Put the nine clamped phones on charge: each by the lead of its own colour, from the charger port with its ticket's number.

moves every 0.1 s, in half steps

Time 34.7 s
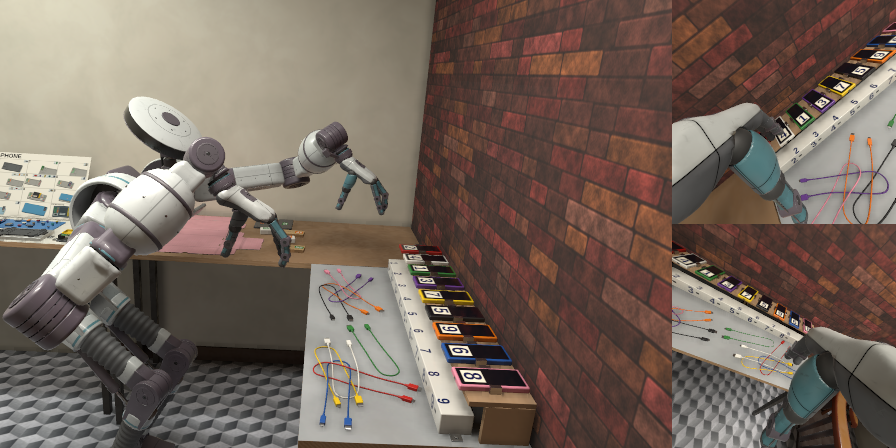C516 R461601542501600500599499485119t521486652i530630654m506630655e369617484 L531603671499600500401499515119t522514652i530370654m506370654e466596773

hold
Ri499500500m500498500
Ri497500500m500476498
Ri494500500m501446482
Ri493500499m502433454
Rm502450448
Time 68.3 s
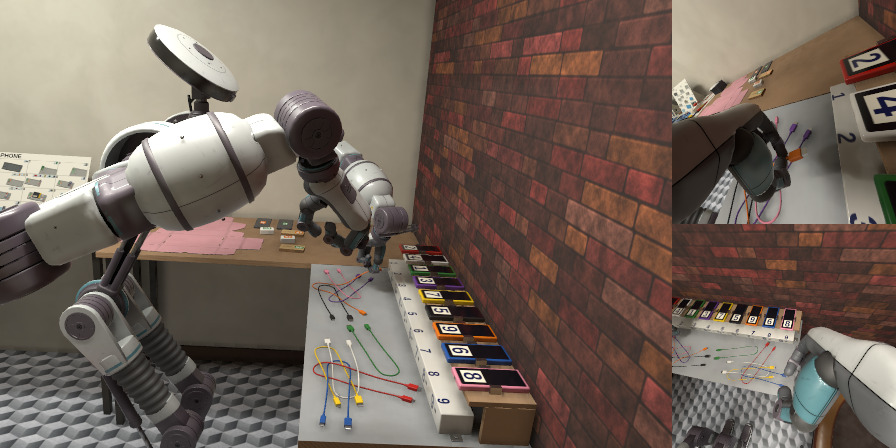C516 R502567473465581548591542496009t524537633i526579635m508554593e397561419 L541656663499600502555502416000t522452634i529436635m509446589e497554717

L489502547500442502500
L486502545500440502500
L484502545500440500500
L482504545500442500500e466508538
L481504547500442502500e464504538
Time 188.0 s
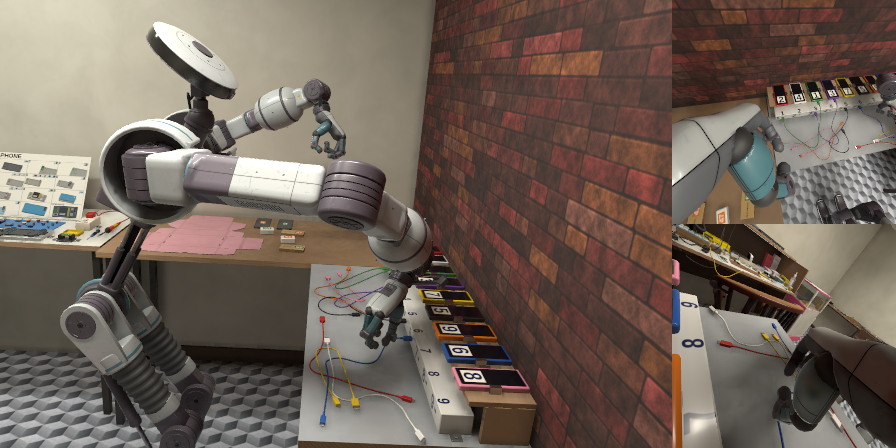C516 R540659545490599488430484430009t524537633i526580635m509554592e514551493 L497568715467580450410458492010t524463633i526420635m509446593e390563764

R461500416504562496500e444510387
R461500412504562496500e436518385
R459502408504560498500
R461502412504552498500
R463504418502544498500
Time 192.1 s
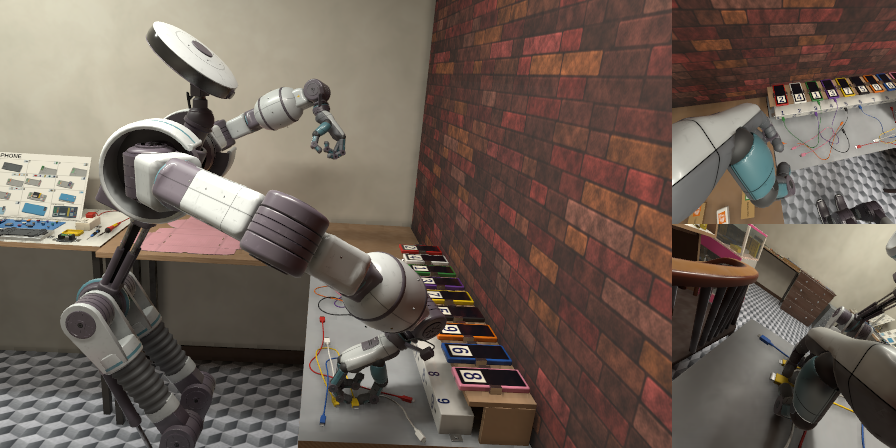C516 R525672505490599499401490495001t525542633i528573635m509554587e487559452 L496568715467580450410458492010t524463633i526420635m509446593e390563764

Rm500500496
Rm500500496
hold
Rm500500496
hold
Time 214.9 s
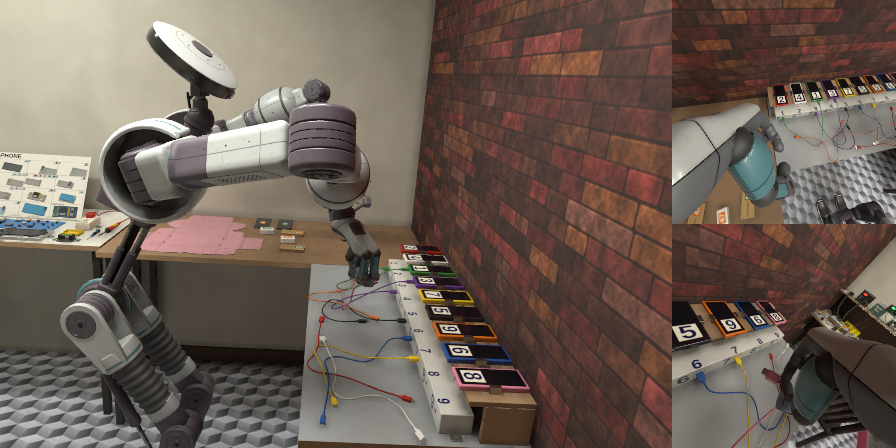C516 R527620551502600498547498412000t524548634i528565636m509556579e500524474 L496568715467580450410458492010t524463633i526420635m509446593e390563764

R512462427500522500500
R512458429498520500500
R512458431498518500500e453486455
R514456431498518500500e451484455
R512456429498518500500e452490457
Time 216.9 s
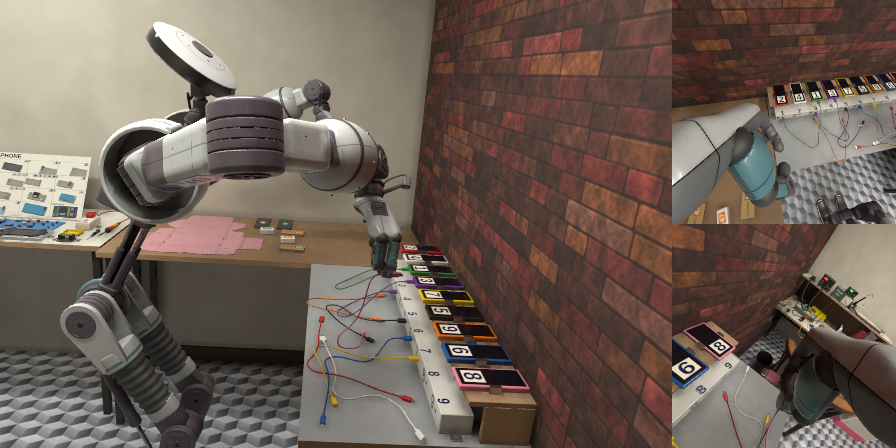C516 R534598513501600497518497402000t524548634i528565636m509556579e471521446 L496568715467580450410458492010t524463633i526420635m509446593e390563764

hold
hold
R502520508500502500500
R505540514500506502500
R509558520500508502500e537514524
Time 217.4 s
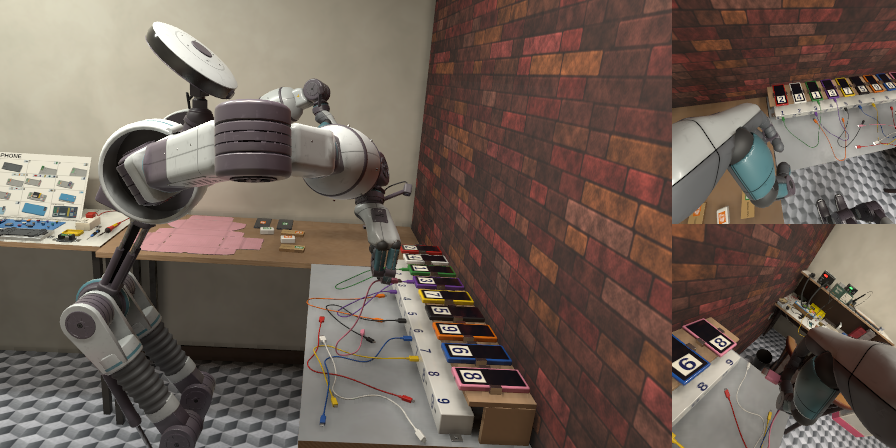C516 R534602514500600497517497401000t524548634i528565636m509556579e474522448 L496568715467580451410458492010t524463633i526420635m509446593e390563764

R511566521500510502500e544514532
R509570524500512504500
R507570524500512504500
R507572524500514504500
R509570522500514504500
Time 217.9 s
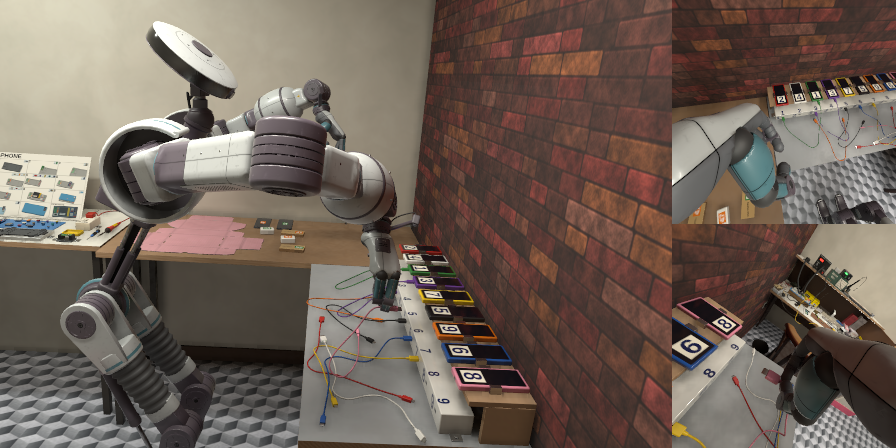C516 R537621521496600497505497400000t524548634i528565636m509556579e487529456 L496568715467580451410458492010t524463633i526420635m509446593e390563764

R509572516500514504500e538528530
R509572510500514504500
R508572504500514504500
R508572498500514504500
R510574491500514502500
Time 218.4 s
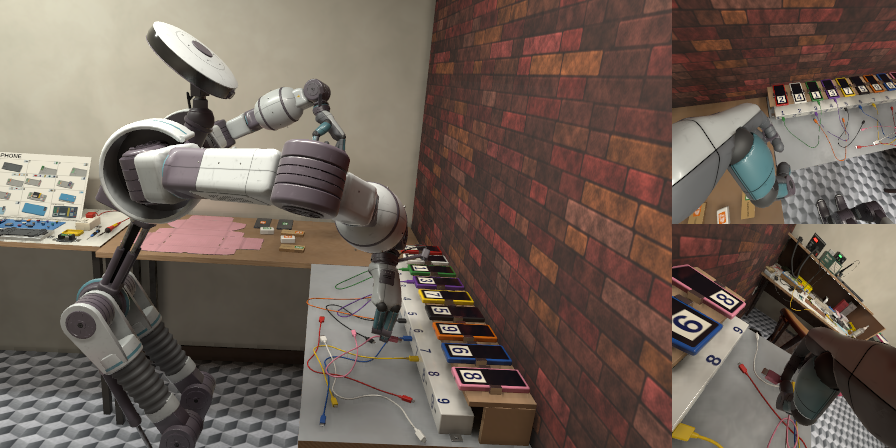C516 R539641523491600498492497400000t524548634i528565636m509556579e496539464 L496568715467580451410458492010t524463633i526420635m509446593e390563764

R511572489500512502500e519534517
R516562491500508502500
R520550493500506502500
R522544491498504500500
R526540493
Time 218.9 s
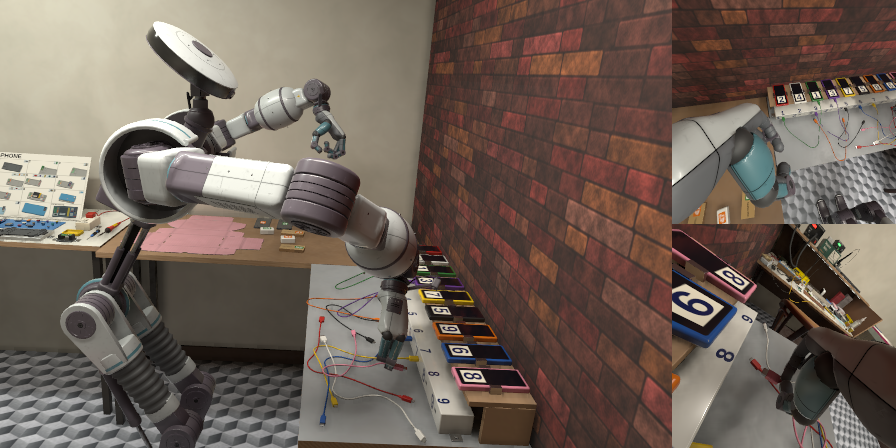C516 R543657521489599498484496401000t524548634i528565636m509556579e500547468 L496568715467580451410458492010t524463633i526420635m509446593e390563764

R530536492
R532534492
R530530492
R526524495
R516514497
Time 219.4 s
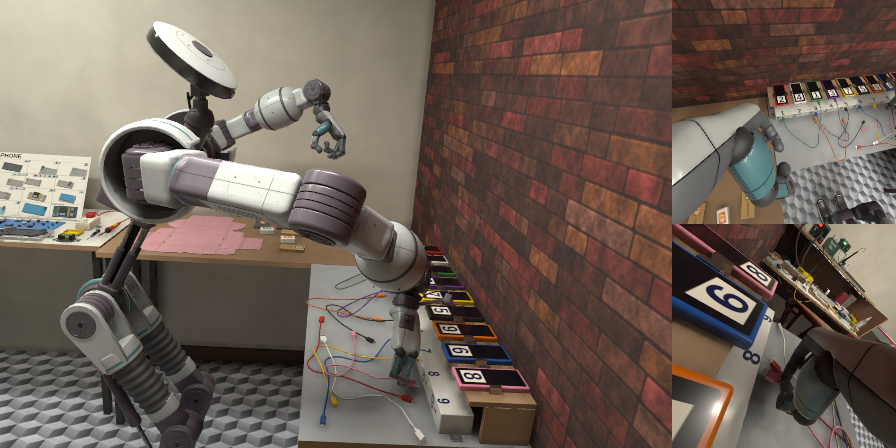C516 R552667519489599498484496401000t524548634i528565636m509556579e503553472 L496568715467580451410458492010t524463633i526420635m509446593e390563764

hold
hold
hold
R502500498502496498500
R504500498504488494500
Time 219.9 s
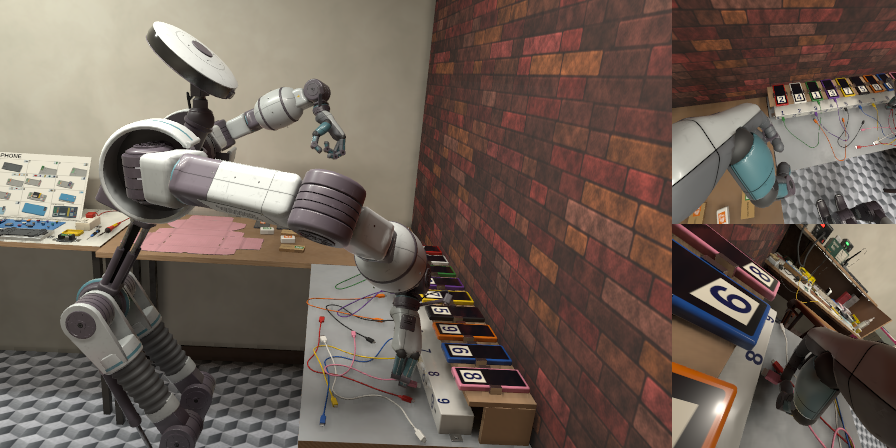C516 R552667519490600499486497401000t524548634i528565636m509556579e503553472 L496568715467580450410458492010t524463633i526420635m509446593e390563764

R504498496503482490500
R504498496503478488500
R504498496503480490500
R502500496502484492500
R504500498502488494500
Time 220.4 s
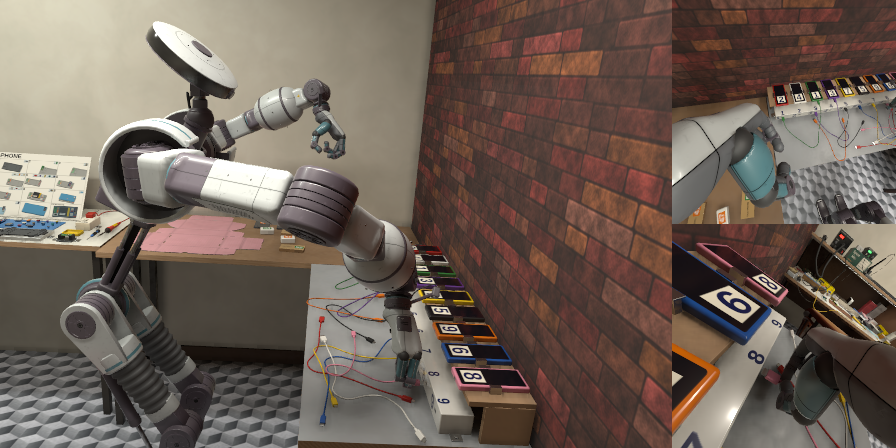C516 R554666518499600500503500400000t524548634i528565636m509556579e500551467 L496568715467580450410458492010t524463633i526420635m509446593e390563764

R506500498e493506490
R508498500500498498500e493516490
R510500499e498518496
R512500499e500510500
R514502501
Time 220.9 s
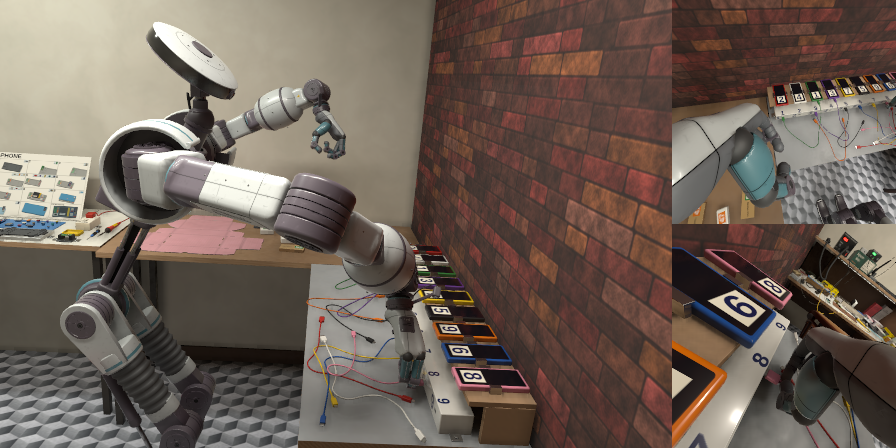C516 R556666518500600500505500400000t524548634i528565636m509556579e498554465 L496568715467580450410458492010t524463633i526420635m509446593e390563764

R518498501
R520500501
R524500501
R524500501
R524498499
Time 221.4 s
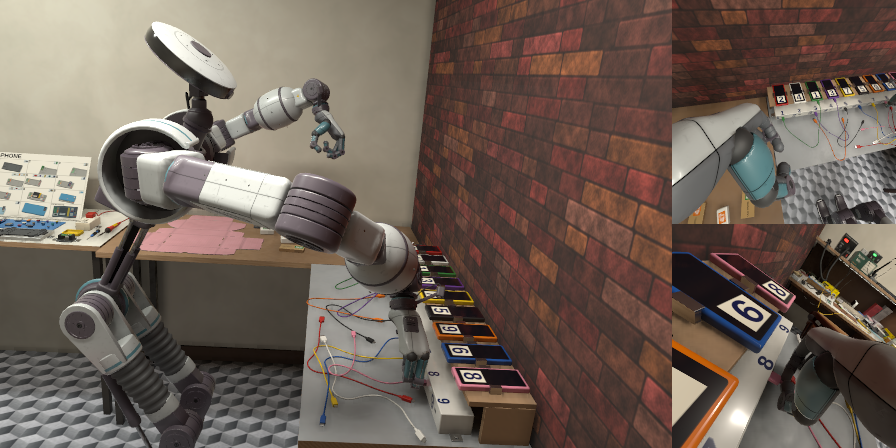C516 R558666518500600500505500400000t522548634i528565636m509556579e499554466 L496568715467580451410458492010t524463633i526420635m509446593e390563764

hold
hold
R516500499
R512500499t505517488i504485488m500499503
R508500500t503502497i501500496m500500507
R504498500t502490501i499512499m500499513
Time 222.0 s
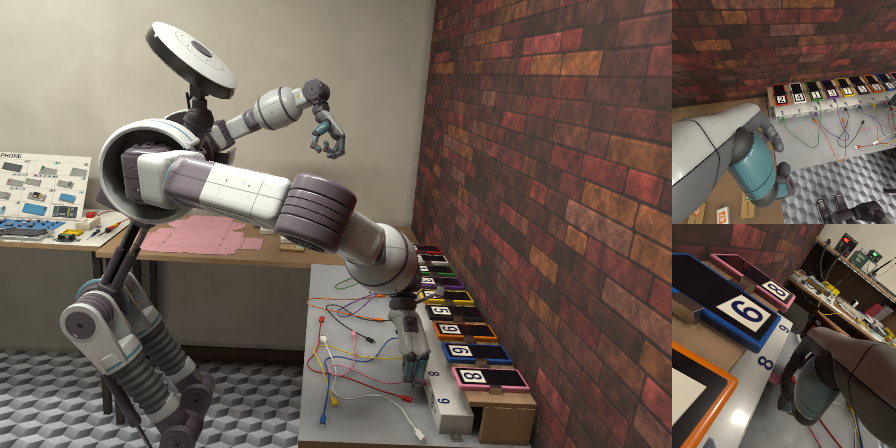C516 R558666518501600500505500400000t522548634i528566636m509555582e499554466 L496568715467580450410458492010t524463633i526420635m509446593e390563764

R500498500t502488501i498514500
R496498500t501488500i498514501
R488496499t500495499i499507501m500500502
R482486499t500499499i500501500
R472474498t500501500i500498500
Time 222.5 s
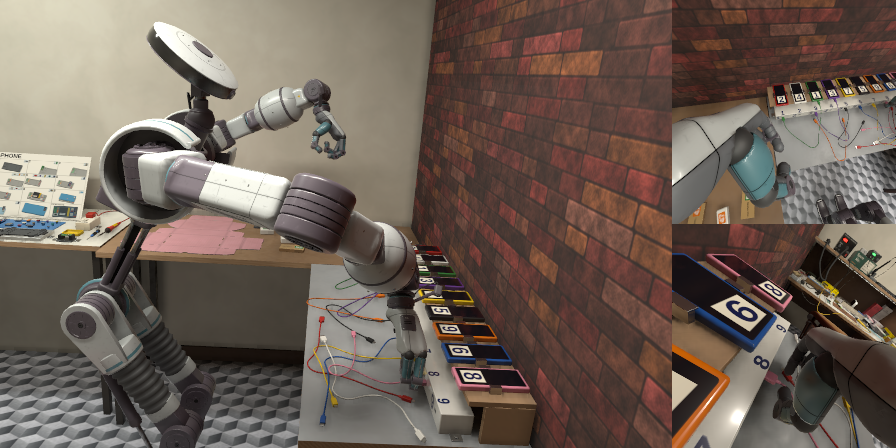C516 R556665518501600500505500400010t524537633i526581635m509554592e498553464 L497568715467580450410458492010t524463633i526420635m509446593e390563764

R464462498t500501500
R456448496
R450436503e472464471
R447434523e483464485
R449446551e504474508
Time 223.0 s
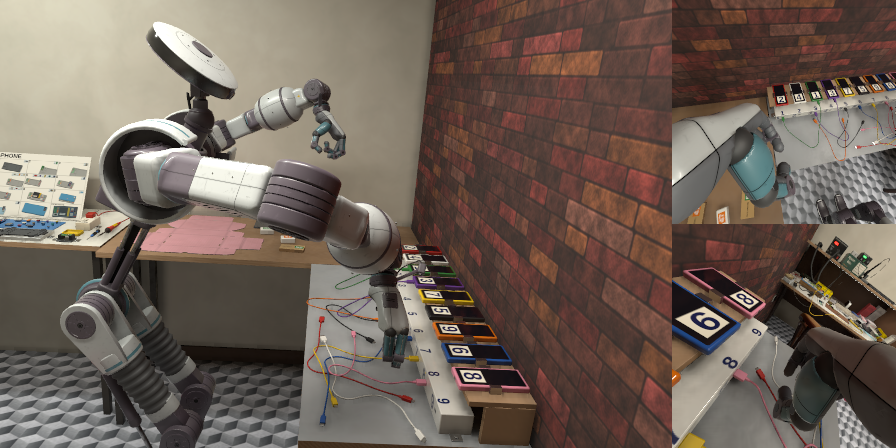C516 R544650519502600501505500400008t524538633i526579635m509554592e492546458 L496568715467580450410458492010t524463633i526420635m509446593e390563764

R460472578e532490538
R473498600e556504567
R480508611e565510583
R480510611e563514589
R478510607500500502500
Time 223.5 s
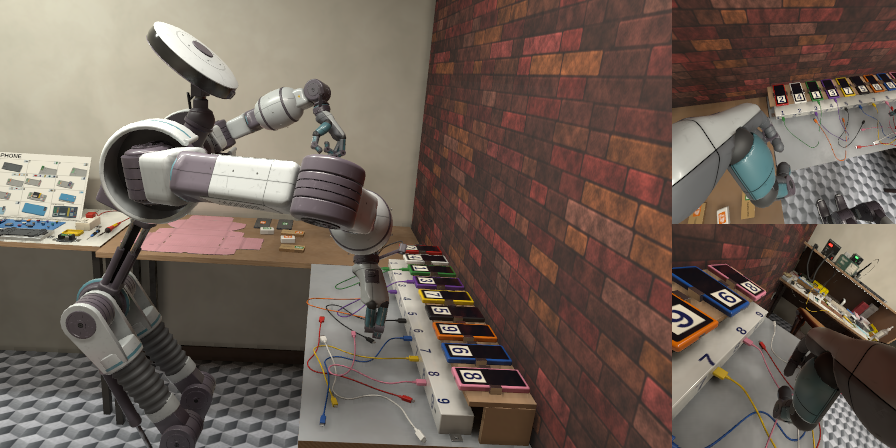C516 R536647542501600500505500400008t524538633i526579635m509554592e505546474 L497568715467580451410458492010t524463633i526420635m509446593e390563764

R478508607e553512593
R478508607500500502500e552486607
R480508609e548484615
R480508609498500500500
R478510607e534500610
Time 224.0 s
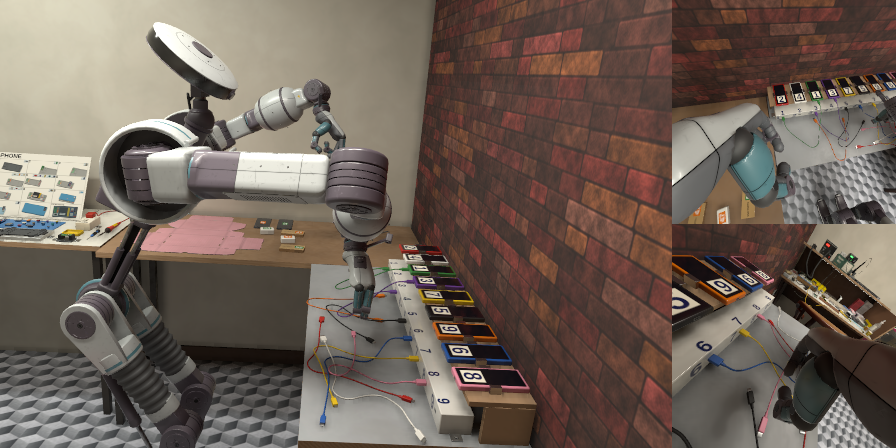C516 R528650574500600499505499400008t524538633i526579635m509554592e518546503 L496568715467580451410457492010t524463633i526420635m509446593e390563764

R480506605e527480617
R480506607e520494615
R478510607e516518605
R478510607e512526600
R480508607500500500500e507524598
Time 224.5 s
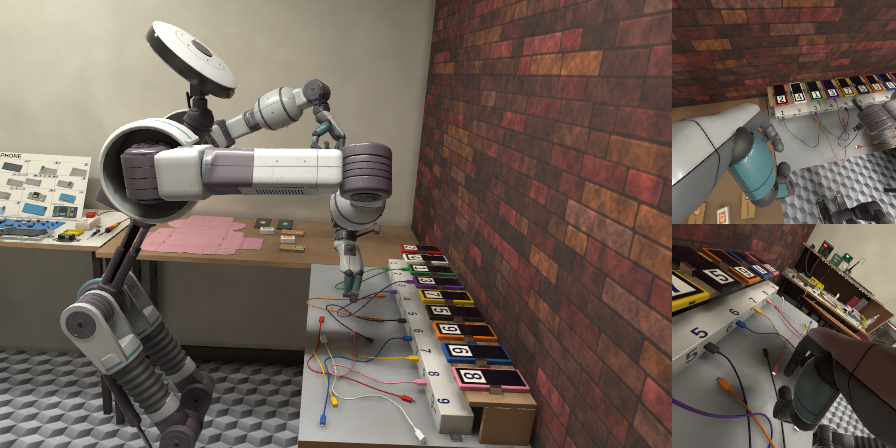C516 R523652600500600498505498400008t524538633i526579635m509554592e523547533 L496568715467580451410458492010t524463633i526420635m509446593e390563764

R478508607e502524600
R478508605e497532594
R480508601e494562576
R481514587e493590554
R484518571500498500500e488596541
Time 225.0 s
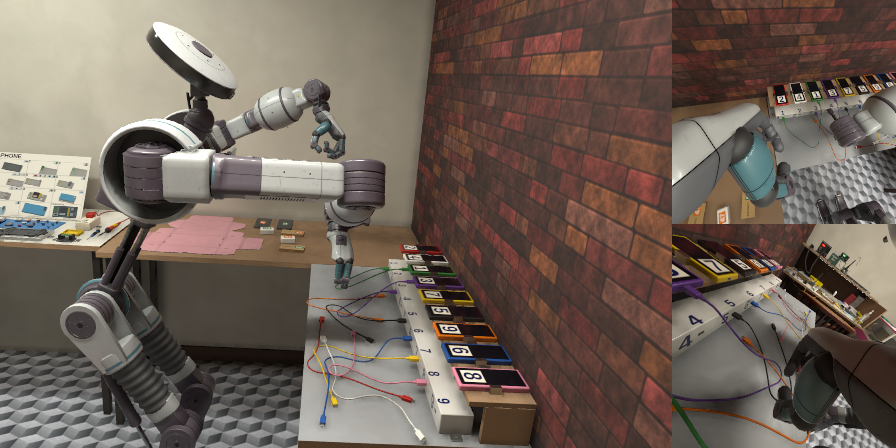C516 R516655630499600498505498400008t524538633i526579635m509554592e522561556 L496568715467580451410458492010t524463633i526420635m509446593e390563764

R487530553e486600531
R490542541e483596521
R495548522e485574513
R498542508e488548503
R498526500e494528498
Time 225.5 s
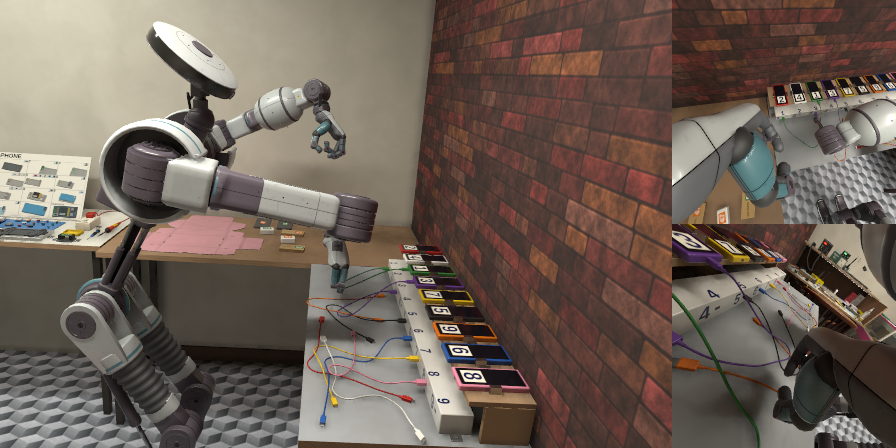C516 R514664640499600497505497400008t524538633i526579635m509554592e518582562 L496568715467580450410458492010t524463633i526420635m509446593e390563764

R500510498
hold
hold
R510506501
R522512503
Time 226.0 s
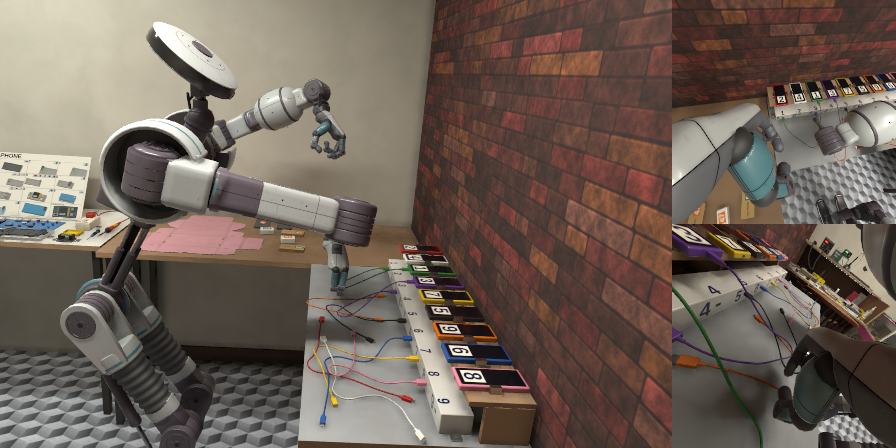C516 R515666640499600498505498400008t524538633i526579635m509554592e518584562 L496568715467580450410458492010t524463633i526420635m509446593e390563764

R526514505502502498500e498510500
R522514503e496518498
R514516501e494522498
R508514502e494518500
R502516500
